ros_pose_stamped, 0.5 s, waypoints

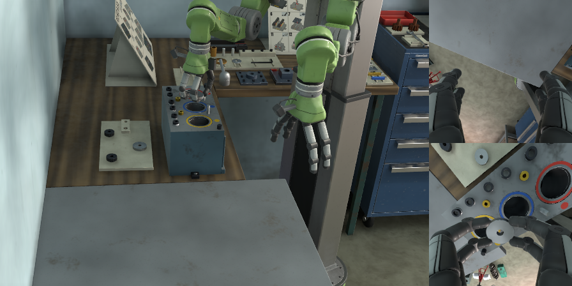R 406 -8 201, 2 0 -100, -83 -55 -1, 27, tips 18 -23 130, 18 20 130, -18 21 130, -18 -21 131. L 417 480 291, 0 0 -100, 0 -100 0, 126, tips 18 74 147, 18 -74 147, -18 -74 147, -18 74 147. Base. Camera 1255 1391 1017, -47 -72 -51, -85 52 6
right_pose: {position: {x: 0.4063, y: -0.0081, z: 0.2005}, orientation: {x: -0.880, y: 0.474, z: -0.008, w: 0.004}}
right_gripper: {position: 0.0267}
right_thumb: {thumb_x: 0.0183, thumb_y: -0.0227, thumb_z: 0.1298}
right_index: {index_x: 0.0184, index_y: 0.0200, index_z: 0.1302}
right_middle: {middle_x: -0.0184, middle_y: 0.0213, middle_z: 0.1301}
right_ring: {ring_x: -0.0184, ring_y: -0.0212, ring_z: 0.1306}
left_pose: {position: {x: 0.4167, y: 0.4805, z: 0.2914}, orientation: {x: 1.000, y: 0.000, z: -0.001, w: 0.001}}
left_gripper: {position: 0.1261}
left_thumb: {thumb_x: 0.0184, thumb_y: 0.0740, thumb_z: 0.1466}
left_index: {index_x: 0.0184, index_y: -0.0741, index_z: 0.1465}
left_middle: {middle_x: -0.0184, middle_y: -0.0741, middle_z: 0.1465}
left_ring: {ring_x: -0.0184, ring_y: 0.0741, ring_z: 0.1465}
base: {forward: 0.0000, left: 0.0000, turn_left: 0.000}

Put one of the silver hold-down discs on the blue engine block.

right_pose: {position: {x: 0.3757, y: 0.0128, z: 0.1812}, orientation: {x: -0.881, y: 0.474, z: -0.002, w: 0.001}}
right_gripper: {position: 0.0119}
right_thumb: {thumb_x: 0.0183, thumb_y: -0.0207, thumb_z: 0.1289}
right_index: {index_x: 0.0184, index_y: 0.0167, index_z: 0.1290}
right_middle: {middle_x: -0.0184, middle_y: 0.0166, middle_z: 0.1283}
right_ring: {ring_x: -0.0184, ring_y: -0.0154, ring_z: 0.1285}
left_pose: {position: {x: 0.4171, y: 0.4804, z: 0.2913}, orientation: {x: 1.000, y: 0.000, z: -0.001, w: 0.001}}
base: {forward: 0.0001, left: -0.0001, turn_left: 0.000}
